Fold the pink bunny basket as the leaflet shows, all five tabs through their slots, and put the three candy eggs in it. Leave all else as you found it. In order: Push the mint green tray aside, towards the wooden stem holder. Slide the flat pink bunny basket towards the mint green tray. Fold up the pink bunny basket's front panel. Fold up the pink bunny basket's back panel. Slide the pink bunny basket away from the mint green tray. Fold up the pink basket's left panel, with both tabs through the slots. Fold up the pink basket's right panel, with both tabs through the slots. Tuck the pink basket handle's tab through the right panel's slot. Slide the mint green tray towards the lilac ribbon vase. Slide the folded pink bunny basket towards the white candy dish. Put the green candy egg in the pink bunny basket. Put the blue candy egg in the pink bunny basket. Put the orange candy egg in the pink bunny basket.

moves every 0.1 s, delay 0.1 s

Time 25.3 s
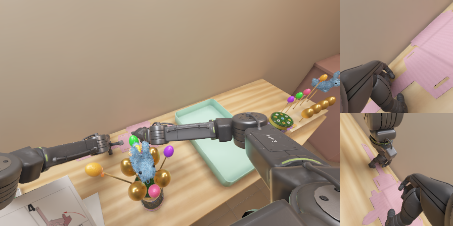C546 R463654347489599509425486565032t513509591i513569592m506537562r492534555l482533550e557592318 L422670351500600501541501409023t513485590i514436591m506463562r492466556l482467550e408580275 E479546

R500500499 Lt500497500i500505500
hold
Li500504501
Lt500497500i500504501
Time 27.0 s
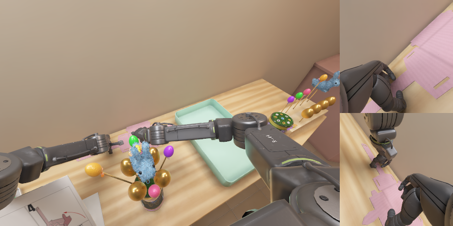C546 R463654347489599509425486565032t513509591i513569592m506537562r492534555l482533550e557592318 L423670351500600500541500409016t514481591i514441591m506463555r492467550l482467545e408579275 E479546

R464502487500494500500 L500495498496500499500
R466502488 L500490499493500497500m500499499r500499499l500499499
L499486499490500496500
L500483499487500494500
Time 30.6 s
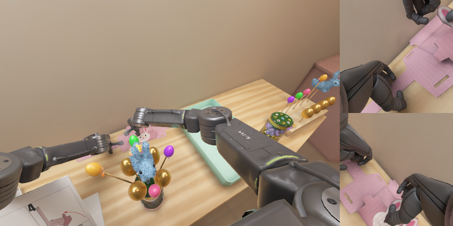C546 R453659369500600499438501579016t514518590i515557589m505538559r492534552l483533548e530588320 L423670351500600500541500409016t514481591i514442591m506464557r491465551l482466546e408579276 E479546

R496519510t500500501i499502502m500500504r500501503l500500503 L501500499
R498515506t500499501l500500503 L501499499
R499510503i500502501l500500503 L500498499
R500505501m500500502r500500501 L501497499
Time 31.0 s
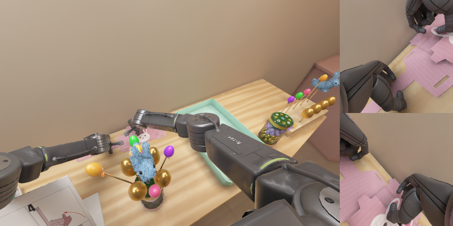C546 R451666373500600500439500579015t514521590i514558591m506537561r492535554l482533549e522591316 L423670351500600500541500409016t514481591i514442591m506464557r491465551l482466546e408579275 E479546

R501502499500501500500r500499501l500500501 L501496499m500500501
R502500497 L501496499500501500500
R503499496500502500500 Li501505498
R504499496500502500500 L501498499500502500500t499497498
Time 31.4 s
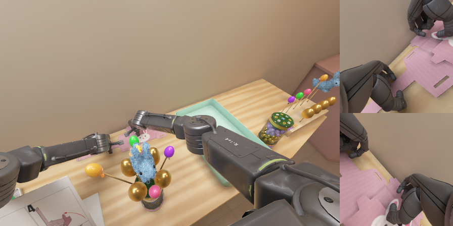C546 R451667373500600500440500580016t514519591i514559592m506537562r492534555l482533550e521592314 L423670351500600500541500409016t514481591i514442592m506464558r491465551l482466546e408579275 E479546

R505499496500503500500t501500500 L502499499500503500500
R505499495500504500500 L502499499500504500500
R506499495500504500500 L502499499500505500500
R506499494500504500500 L503499499500505500500
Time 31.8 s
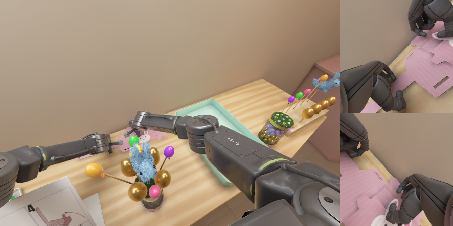C546 R452667372500600500443500582016t514520591i514559592m506537562r492534555l482533550e524592315 L423669351500600500537500407016t514481591i514442592m505464558r491465551l482466546e407578275 E479546

R506499494500504500500 L503499500500505500500
R507499494500505500500 L503499500500505500500
R507499494500506500500 L503499500501505500500
R507499494500506500500e506499502 L503499500501505500500
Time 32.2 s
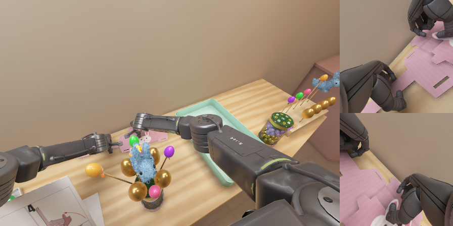C546 R454667371500600500446500584016t515520591i514559592m506537562r492534555l482533550e526592316 L424669351500600500533500405016t514481591i515441592m505464558r491465551l482466546e407578275 E479546

R508499494500506500500t499500500e506499502 L503499499500506500500
R508499494500506500500e506499502 L504499500500506500500
R508500493500506500500 L504499500500506499500e500504499
R508500493500505500500 L504500500500506500500e500506498
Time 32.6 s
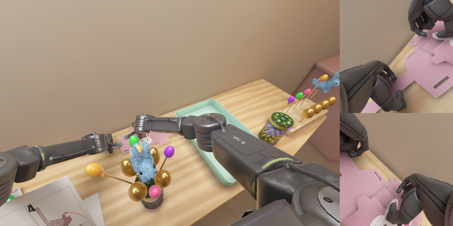C546 R456667369500600500453500588016t514520590i514559592m506537562r492534555l482533550e529592317 L425669351500600500527500404016t514481591i515441592m505464558r491465551l482466546e407578275 E479546

R508499493500505500500 L504500500500506500500e500506497
R507499494500506500500 L504499500500506500500
R507499494500506500500 L504499500500505500500
R507499494500506500500 L504499499500505500500
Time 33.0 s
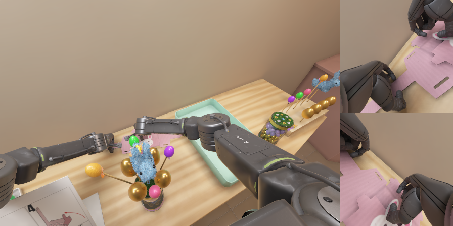C546 R458667367500600500458500591016t514520590i514559592m506537562r492534555l482533550e532593317 L426669352500600500520500402016t514481591i515441592m505464558r491465551l482466546e407579274 E479546

R507499494500505500500 L505499499500505499500
R506499494500504500500 L504499500500505500500
R506500495500504500500 L504499500500505500500
R506500496500504500500t500501501 L504499500500504500500
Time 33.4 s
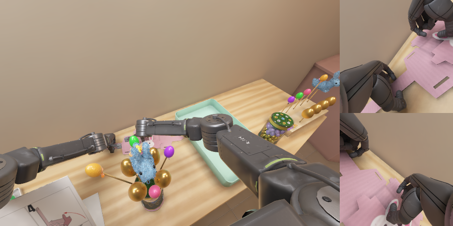C546 R460667366500600500464500593016t514520590i514559592m506537562r492534555l482533550e534593317 L427669352500600500514500401016t514481591i515441592m505464558r491465551l482466546e407579274 E479546

R505500496500504500500 L503499499500504500500
R504500496500503500500 L503499499
R503500496500502500500 L503499499501503500500
R503499497500502500500t500499500 L502500499
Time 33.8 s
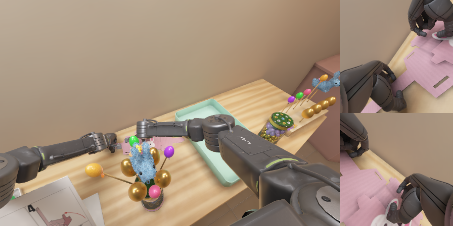C546 R462667364500600500468500595015t514521591i514559592m506537562r492534555l482533550e535594317 L428670352500600500510500400016t514481591i514441592m505464558r491465551l482466546e407579274 E479546

L502501499
hold
R501498500500501500500t500496500i499502500
R501493504498504499500t500493501i499504500
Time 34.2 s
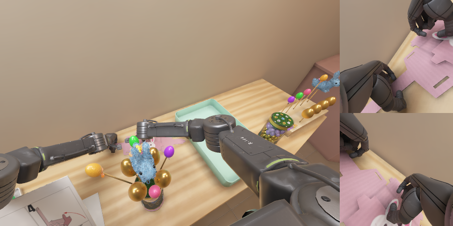C546 R463667364500600500470500595016t514520591i514559592m506537562r492534555l482533550e536594317 L429670353500600500508500400016t514481591i515441592m505464558r491465551l482466546e407579274 E479546

R501486510496507499500t500495500i499502500
R500481514494508498500t499492499i499506500
R499480515493506498500t499492499i499507500
R496481515492499497500t499495500
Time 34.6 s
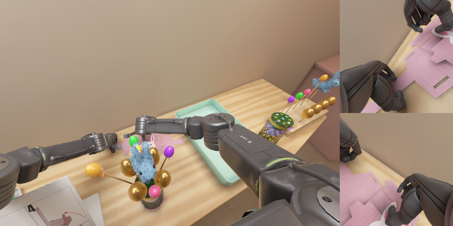C546 R463664367501600496476504597024t513513591i513563592m506537562r492534555l482533550e534592318 L429670353500600500508500400016t514481591i515441592m505464558r491465551l482466546e407579274 E479546

R494483514491492497500t500499500
R492484514491487497500
R492485512491486497500
R494489508494489499500
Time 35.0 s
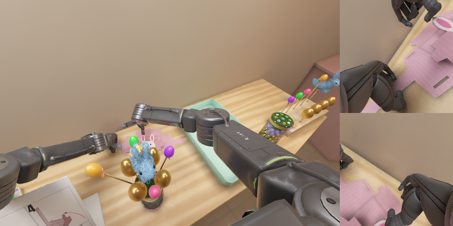C546 R461659372505599486471515595031t513509591i513569592m506537562r492534555l482533550e529588319 L429670353500600500508500400016t514481591i515441592m505464558r491465551l482466546e407579274 E479546

hold
R500497500499498500500
hold
hold
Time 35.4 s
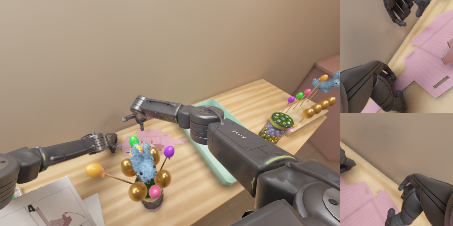C546 R460656374508598481462521590031t513510591i513569592m506537562r492534555l482533550e525586319 L429670353500600500508500400016t514481591i515441592m505464558r491465551l482466546e407579274 E479546

hold
hold
hold
R501498499
L501499498
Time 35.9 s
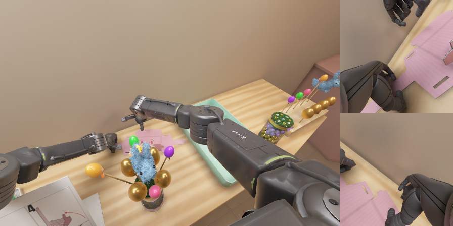C546 R460656374508598481463521590031t513510591i513569592m506537562r492534555l482533550e524586319 L429670352500600500508500400016t514481590i515441592m505464558r491465551l482466546e407579274 E479546

hold
R502499499
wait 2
Lt500498499i501506497
R501500498500499500500 L501497498501500500500
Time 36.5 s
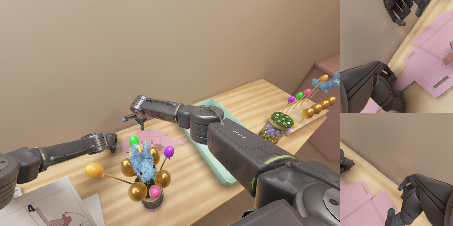C546 R460656374508598481463521590031t513510591i513569592m506537562r492534555l482533550e524586319 L429670352500600500508500400016t514481590i515441592m505464558r491465551l482466546e407579274 E479546

R503502499500497500500 L501492498504500500500
R504503499500496500500 L501485498507500501500
L501478498511500501500
R501505499 L501478499511500501500
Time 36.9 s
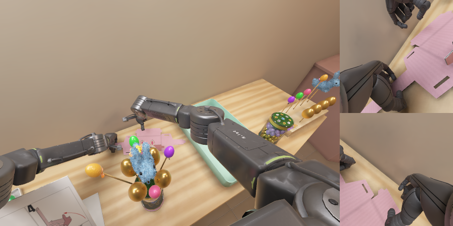C546 R460657374509598481461521589031t513510591i513569592m506537562r492534555l482533550e525586319 L429668352500600504508504400016t514481591i515442591m505464558r491465551l482466546e405579273 E479546

R500512500 L500485499508500500500
R499518500
R500518500
R500514495
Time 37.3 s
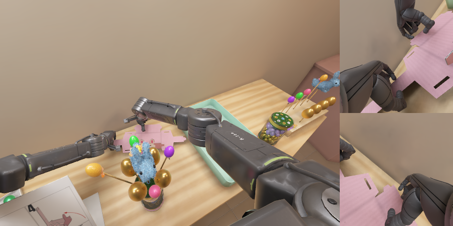C546 R460660375509598481459521589031t513510591i513569592m506537562r492534555l482533550e522588317 L429663353499599513508513401016t514481591i515442591m505464558r491465551l482466546e401580269 E479546

R501508488
R502505484 L501502499
R503505487 L501509499498500500500
R503506492 L501514499496500500500
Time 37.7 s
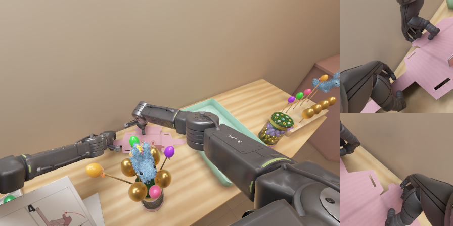C546 R460664372509598481459521589031t513510591i513569592m506537562r492534555l482533550e523590316 L429663353499599514508514401016t513481591i515442591m505464558r491465551l482466546e401580269 E479546

R501508496 L501517499495500500500e514502510
R500507498 L501516499493500499500
L500515500491500499500
R500498497t500501500 L500511500491500499500
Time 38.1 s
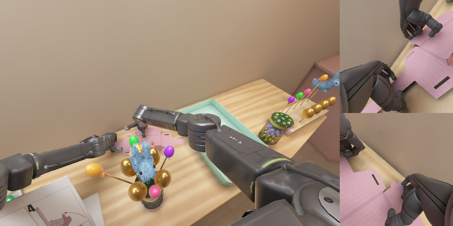C546 R460667370509598481460521589031t513510591i513569592m506537562r492534555l482533550e523591315 L429668352499600508508508401016t514481591i515442591m505464558r491465551l482466546e404581271 E479546

R500491496t500504500i500497500m500500499r500500499l500500499e502494504 L500506500
R499486494t500507499i501493498m500500497r500500497l500500498
R497484492500501500500t501510498i502489497l501500498
R497485489499503500500m500500497r500500498l501500498 Li500505499
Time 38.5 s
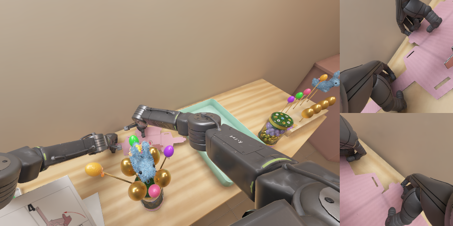C546 R460665370509598481460521589027t513513591i513567592m506537561r492534554l482533549e523590317 L429670353500600501508501400016t514481591i515442590m505464558r491465551l482466546e408579275 E479546

R497487487499504499500t500507499i501492498m500500497r500500498l501501498
R498488486497505499500t500502500i501496498r500500498
R498490485496506499500t500502500i501496498m500500498r500500498l500500498
R500493483495506499500t500499500i500499499m500500498r500500498l500500498
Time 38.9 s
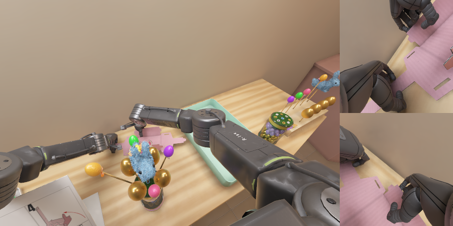C546 R459661366509598480463522590014t513522589i514560590m506537557r492534551l483533547e526588319 L429670353500600500508500400016t513481590i514442591m505464558r491465551l482466546e408579276 E479546

R502497481496504498500t500501500i500498500m500500498r500500498
R505501481496504498500t500499500i500499500m500500498r499500498l500500498
R509505482497504499500t500501500i500498500m500500498r499501498
R514509484497506499500t500499500i500499499l500501498
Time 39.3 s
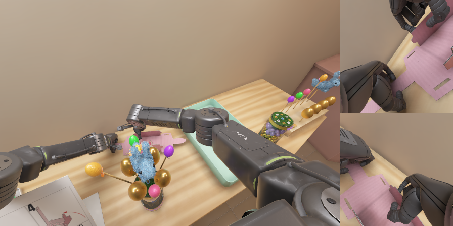C546 R459659360509596475469527591014t513522589i514560590m506537554r492534549l482533545e529588319 L429670353500600500508500400016t513481590i514442591m505464558r491465551l482466546e408579276 E479546

R520512487497507499500t500497500i500501500m500501499l500501499
R529514491497509499500t500497501i500499501m500501501r500501500l500501500
R537513495498510500500t501503500i500496501m500500502r500501501l500500502e530504502
R541512497499511500500m500499503r500500502 Le501505499
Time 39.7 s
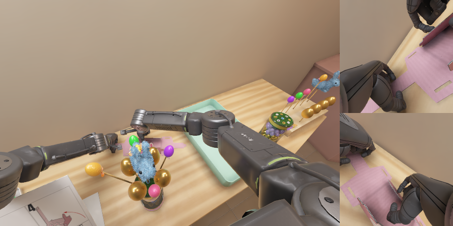C546 R467663356507595471478530593016t513520590i514559590m506538554r491535548l482534543e538591320 L429670353500600500508500400016t513481590i514442591m505464558r491465551l482466546e408579276 E479546

R541510499499510500500
R534508500499509500500t500504500i500497500
R524505500500508500500t500504499i500497499
R513504500500506499500
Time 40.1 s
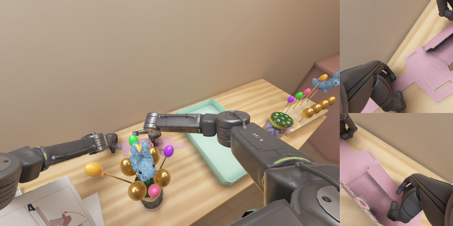C546 R478666356504595469487531594009t514524589i515555590m506537556r491535550l482534545e546592320 L429670353500600500508500400016t513481590i514442591m505464558r491465551l482466546e408580275 E479546

R506502499t500502500i500499501
Rt500502500i500499501m500500501r500500501l501500501
hold
Rt500503499i500499501
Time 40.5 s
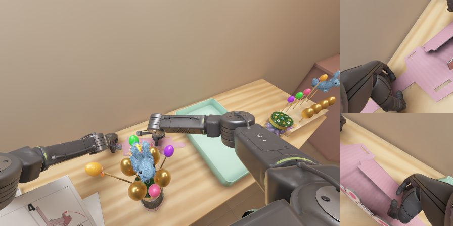C546 R481667355503595469493531595006t515526590i515552589m506537556r491535550l482534545e549592320 L429670353500600500508500400016t513481590i514442591m505464558r491465551l482466546e408580275 E479546

hold
Rt499503499i500498501m500500501
hold
hold
Rt499505498i500498500r500500501
